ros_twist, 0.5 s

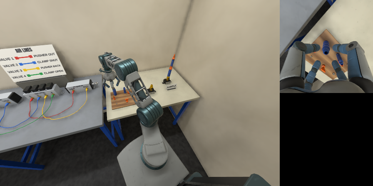R 687 19 144, 0 -1 -100, -24 -97 0, 57, tips 0 -38 157, 38 0 157, 0 38 157, -38 0 157. Base. Camera 8 123 742, 58 -34 -74, -50 -86 0

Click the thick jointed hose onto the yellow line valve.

twist: {linear: {x: 0.000, y: 0.000, z: -0.058}, angular: {x: 0.02, y: 0.01, z: 0.00}}
gripper: {position: 0.040}
thumb: {thumb_x: 0.000, thumb_y: 0.020, thumb_z: 0.000}
index: {index_x: -0.015, index_y: 0.000, index_z: 0.000}
middle: {middle_x: 0.000, middle_y: -0.016, middle_z: 0.000}
ring: {ring_x: 0.019, ring_y: 0.000, ring_z: 0.000}
cmd_vel: {linear: {x: 0.000, y: 0.000}, angular: {z: 0.000}}
